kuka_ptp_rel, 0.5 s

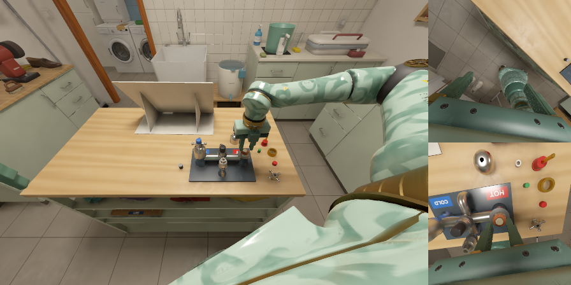R joints 105 67 -113 122 -122 91 -129, 389 -306 117, 0 0 -100, -39 -92 0, 29. L joints 102 63 -77 114 150 -133 102, 413 303 281, 0 0 -100, 0 -100 0, 110. Torso joints 354. Base. Head -27 48. Camera 131 -36 538, 59 -30 -75, -45 -89 0

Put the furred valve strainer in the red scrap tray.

R: PTP_REL {A1 -1.70, A2 -0.35, A3 -0.33, A4 -0.63, A5 -0.74, A6 -1.74, A7 0.78}
